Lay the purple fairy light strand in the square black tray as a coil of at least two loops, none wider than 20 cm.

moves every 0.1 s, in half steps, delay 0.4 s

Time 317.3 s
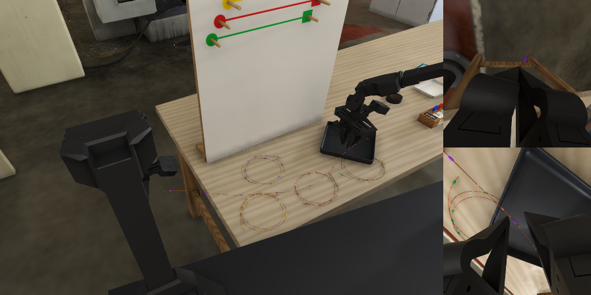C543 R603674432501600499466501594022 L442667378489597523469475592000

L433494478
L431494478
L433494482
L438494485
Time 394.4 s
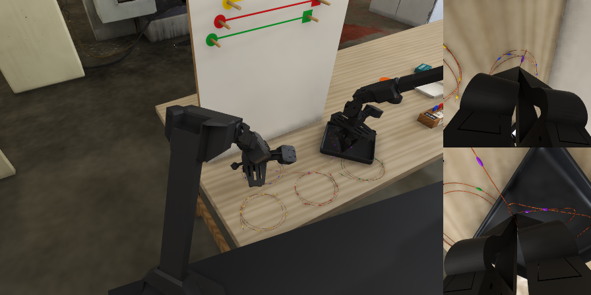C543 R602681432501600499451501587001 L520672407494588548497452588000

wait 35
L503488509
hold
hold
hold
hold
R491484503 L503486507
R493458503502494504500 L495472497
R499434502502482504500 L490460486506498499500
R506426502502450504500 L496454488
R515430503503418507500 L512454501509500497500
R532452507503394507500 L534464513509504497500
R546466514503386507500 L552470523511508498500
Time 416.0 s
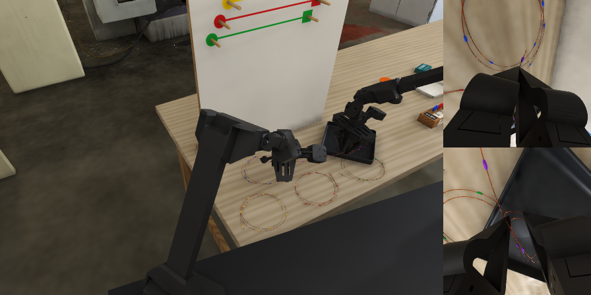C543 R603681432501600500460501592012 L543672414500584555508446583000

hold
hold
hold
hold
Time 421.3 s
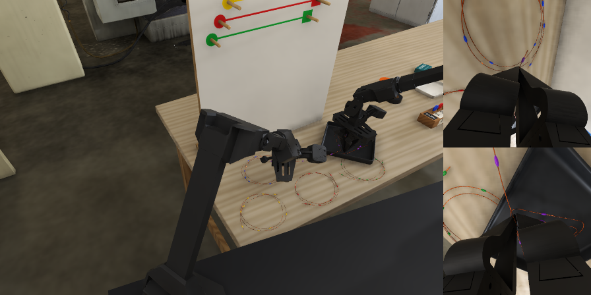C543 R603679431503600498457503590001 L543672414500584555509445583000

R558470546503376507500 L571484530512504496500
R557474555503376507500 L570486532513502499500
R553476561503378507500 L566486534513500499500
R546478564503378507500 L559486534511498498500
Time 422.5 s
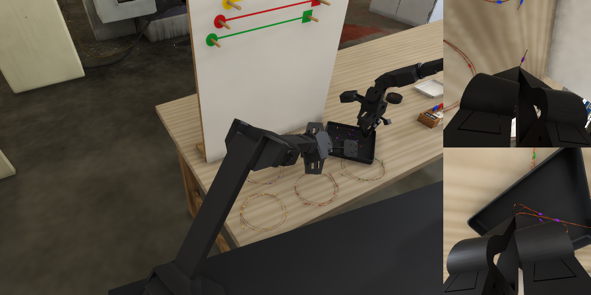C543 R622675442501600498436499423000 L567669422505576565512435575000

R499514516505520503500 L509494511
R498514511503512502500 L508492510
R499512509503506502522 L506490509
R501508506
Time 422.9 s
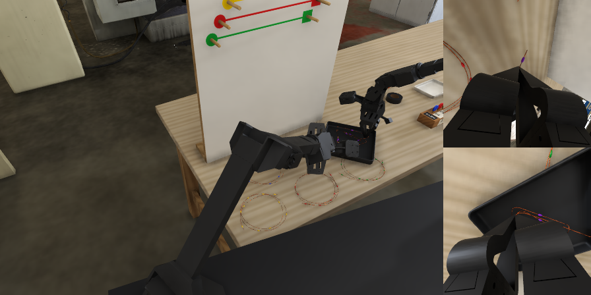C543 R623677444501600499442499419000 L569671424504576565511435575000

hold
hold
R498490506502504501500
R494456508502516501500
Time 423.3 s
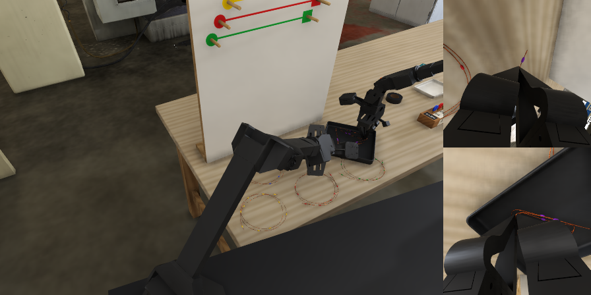C543 R623680445500600500435500424015 L569674424503576565511435575000

R491420511502534501500
R482404512503562502500
R472404513507586504500
R460430500508606506500
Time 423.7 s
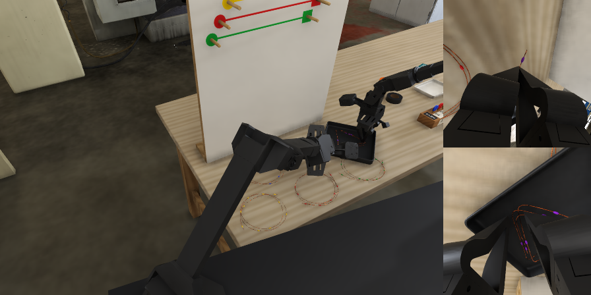C543 R623680445500600500434500424022 L569673424503576565511435575000

R446452484507618504500
R427466469507626504500
R417476459507628504500
R414492455506628506500
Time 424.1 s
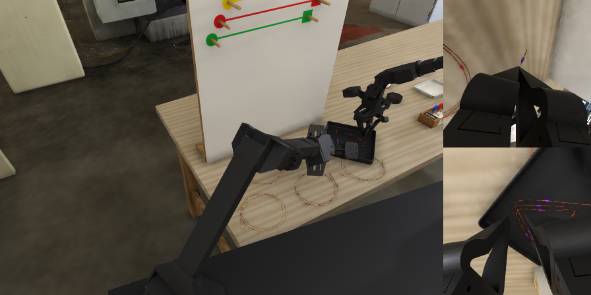C543 R623673445502600498414501448022 L569673424503576565511435575000

R420506454502626504500
R432510462502622504500
R445510471502614504500
R463508480502592504500
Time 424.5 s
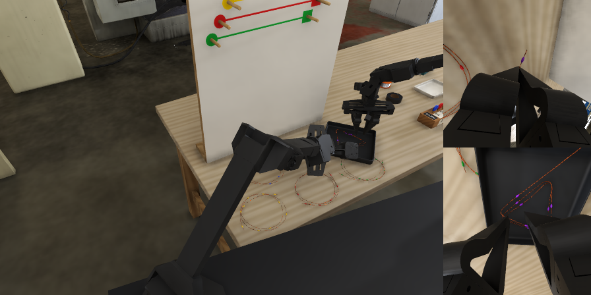C543 R614669441501600499402501519022 L569673424503576565511435575000

R473506490502568504500
R482500498502538504500
hold
hold
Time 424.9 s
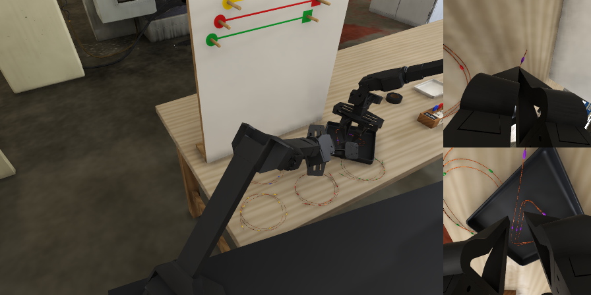C543 R604672434501600499440501580022 L569673424503576565511435575000

hold
R476492501502498504496
R465498498
R465508498
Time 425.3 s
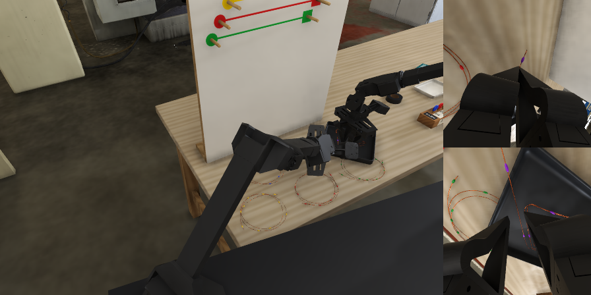C543 R603675432501600499466501594022 L569674424503576565511435575000

R474516500502498504500
R483520503
R487518506502500504495
hold
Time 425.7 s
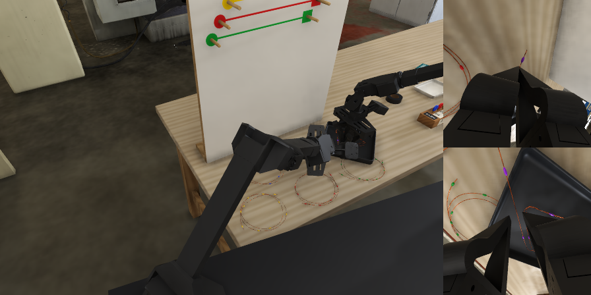C543 R601675432501600499466501594018 L569674424503576565511435575000

R489500505502500504487
hold
R489486505504498505500 L507482507
R491462503502492504500 L511476502502504497500
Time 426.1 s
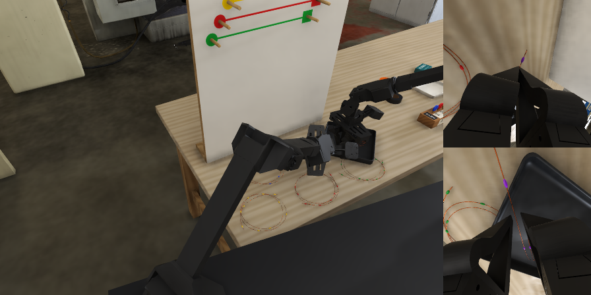C543 R599680432501600499465501594013 L569674424503576565511435575000

R497440501502478504500 L517470497503508495500
R506434499502444504500 L521468497505520496500
R514436500503408507500 L528466502506532494500
R531452504503382507500 L542458513511544491500
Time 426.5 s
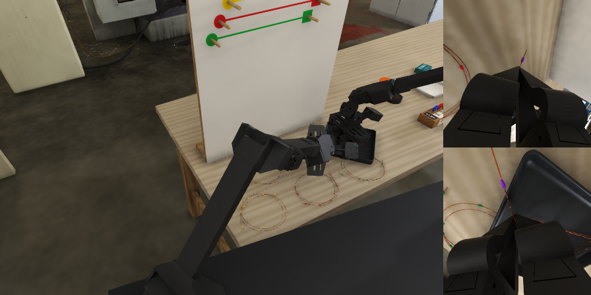C543 R599681432501600499465501594000 L569674424503576565511435575000

R547464509503374507500 L553452525513552487500
R552468523503372507500 L557452533513556484500
R553468532503374507500 L557454537513558484500
R549470542503380507500 L552458541511550483500
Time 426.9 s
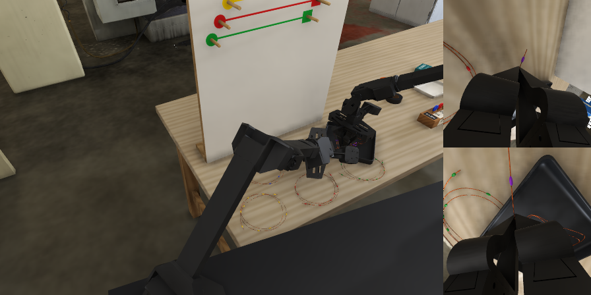C543 R601677431502600499441502581000 L571676422508577564519436575000

R542472549503388507500 L543470543508542481500
R537474553503390507500 L537480539505536482500
R535476559504384505500 L530480539503534481500
R531476559504388505500 L522478539500528478500
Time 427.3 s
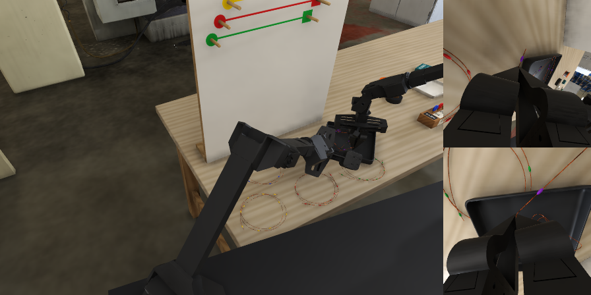C543 R609676430502600498401502517000 L581674423532574559542433561000

R526478555506402506500 L509480537498522482500
R522478550506430506500 L499480538498514484500
L492482538501504488500
R517478540505494503500 L489484538
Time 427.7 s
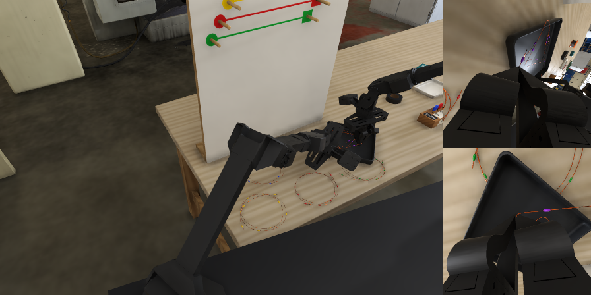C543 R614675435501600498413500450000 L590673425552569550555428542000

R516478537505516503500 L490484537503494492500
R515476536505522503500 L490484534504494493525
hold
hold
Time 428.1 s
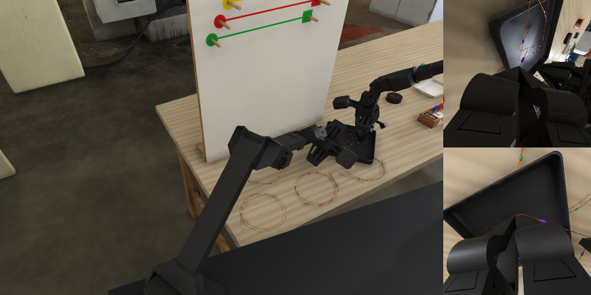C543 R616675437501600498448499415000 L596672425563566541556425535000

hold
L499466504
L489454495
R494478508505502503500 L467432481502500497503
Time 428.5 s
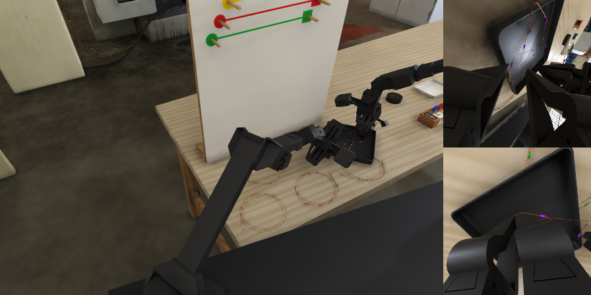C543 R618675440501600499441499419000 L595673428563565541554424536025

R499478512505506503500 L444394468
R508480517505512503500 L424368462506496494511
R519482522504520505500 L412356459507496493500
R524490525504524505500 L408360454507496493514
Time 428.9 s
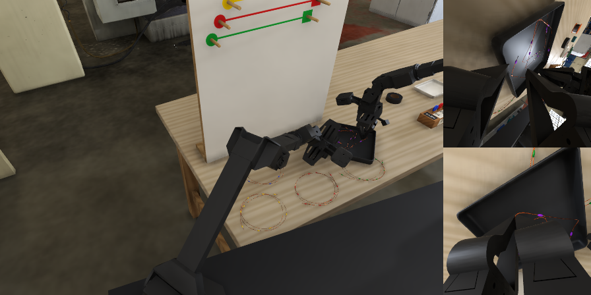C543 R619675441501600499440499420000 L593675428563565542554424536024

R521498526504522505500 L408366451
R513504520504516505500 L413372450504496493510
R503510514504510505500 L422380451
R498514506 L437398458504498493504
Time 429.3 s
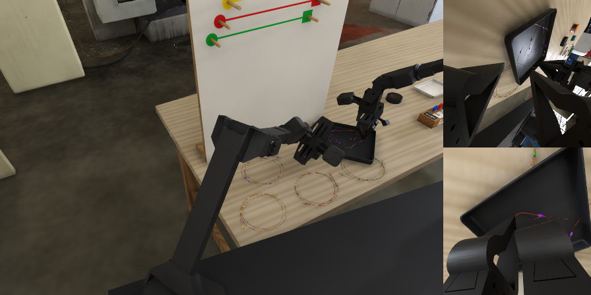C543 R620676442502600499436500423000 L582664421563566541556425536038

R498514503 L453418469
R498508503502502501515 L471440483
L484454492505500496500
hold
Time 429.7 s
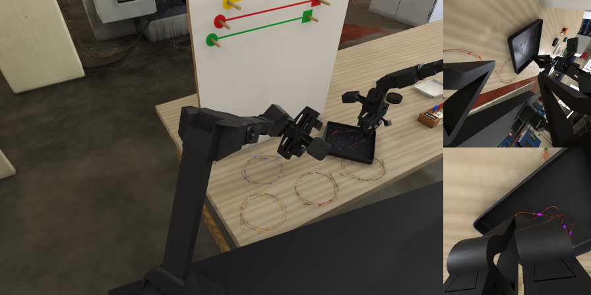C543 R624678445500600500429500430000 L568650413563566542554425537062

hold
R495484504502504501500
R494462506502508501500
R493430507503516502505 L501464503
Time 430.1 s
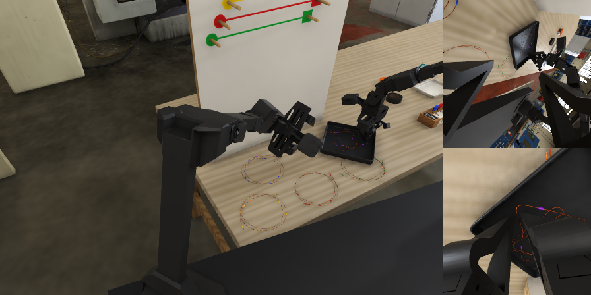C543 R624680445500600500428500431015 L562643409563565542553424538066

R488388514504522505500
R492350523507522507524
R508334524
R525338524506508506518
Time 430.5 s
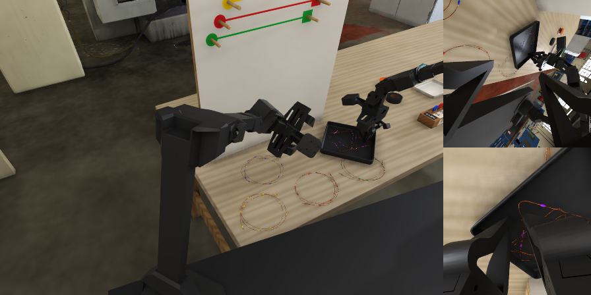C543 R624680444501600499427500432015 L561644408563565542554424538066

R532348524
R530370520506502506505
R522396517
R512424510
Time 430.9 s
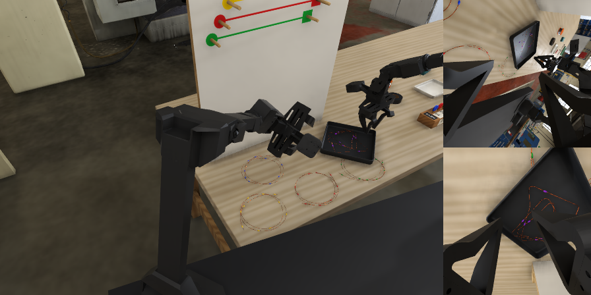C543 R625666445502600498420500440043 L561644408563565541554424538066

R503446509
hold
hold
hold
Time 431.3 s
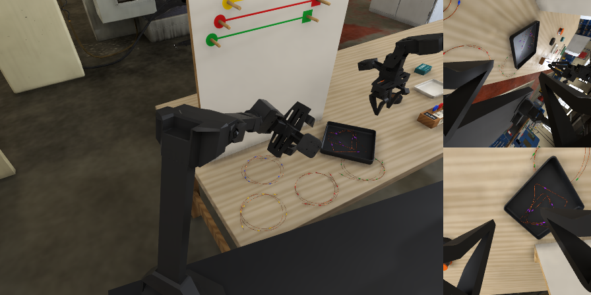C543 R631648447502600498419500441066 L561644408563565541554424538066

R491462499506502506500 L493460496
R486456488506504506500 L483454486
R479444467507506507500 L464442471
R469434446507508507500 L447432458
R463428425506508506500 L435424445
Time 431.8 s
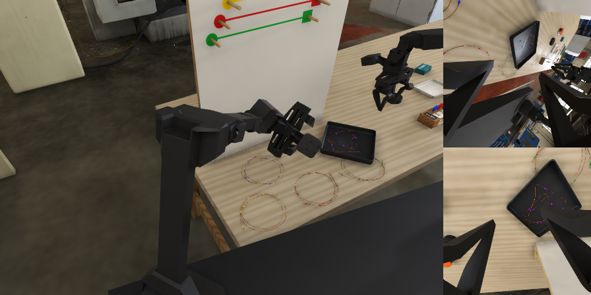C543 R632646447502600498419500441066 L561644408563565541554424538066

R462428415504508505500 L431420438
R463428411504508505500 L431422433
R466428410502508504500 L433426432
R468432414502508504500 L439432433
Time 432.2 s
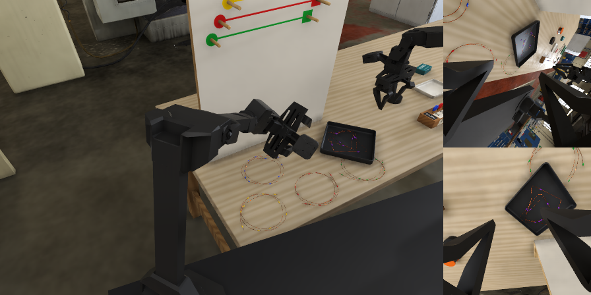C543 R630642443501600499417500445066 L557641404563566541554424537066

R475438421502506504500 L444438439
R479448441504504505500 L457450452
R484456458 L469460467
R491466477504502505500 L481470482
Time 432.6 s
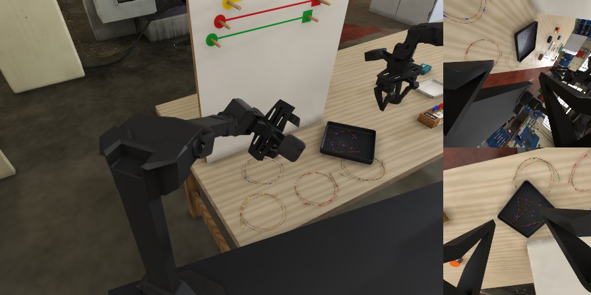C543 R624634430501600499414501450066 L546632394564565542553424537066

hold
hold
hold
hold
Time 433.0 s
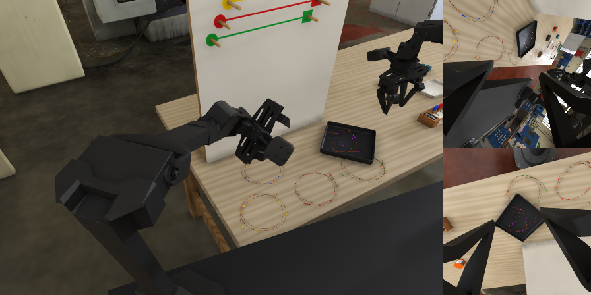C543 R620629419502600499412501452066 L538625386564564542553424537066

hold
hold
hold
hold
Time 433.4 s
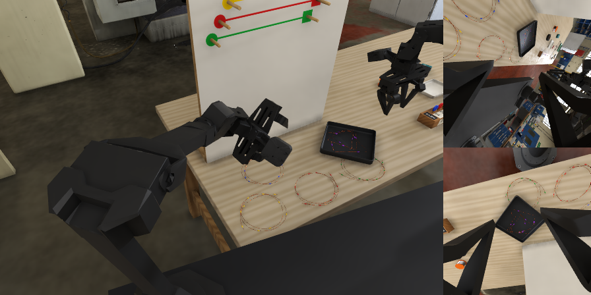C543 R620628418502600499412501453066 L537625385564565542553424537066

hold
hold
hold
hold
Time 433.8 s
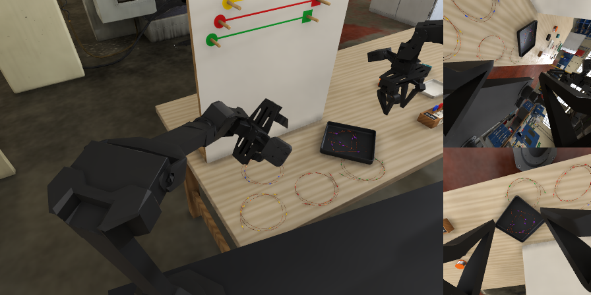C543 R620628418502600499412501453066 L537625385564565542553424537066

hold
hold
hold
hold
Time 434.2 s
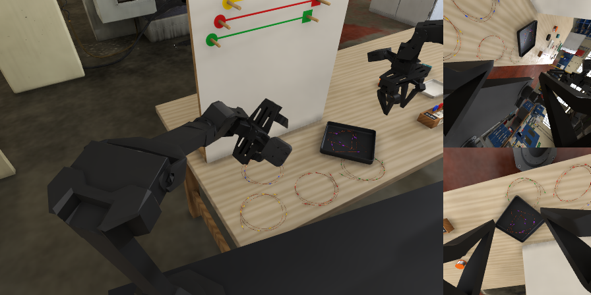C543 R620628418502600499412501453066 L537625385564565542553424537066

done
